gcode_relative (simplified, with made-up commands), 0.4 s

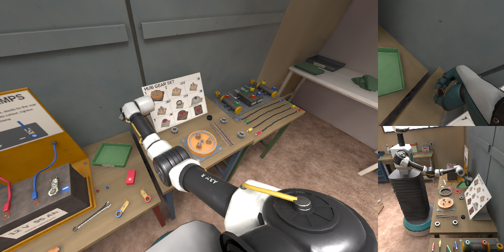R 712 -126 60, 0 1 -100, 99 16 0, 14, tips 15 30 124, 24 57 125, 6 61 125, -9 40 57, -21 40 52. Base. Camera 101 -46 648, 57 -39 -72, -53 -85 4

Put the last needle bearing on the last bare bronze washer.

G91 G1 X-3.8 Y3.2 Z10.3 A0.0 B0.0 C0.0 S0.0
M100 (thumb) 0.0 1.1 -0.5
M100 (index) -0.3 -0.9 -0.4
M100 (middle) 0.3 -0.8 -1.0
M100 (ring) -0.5 1.0 -0.5
M100 (little) -0.3 1.0 -0.7
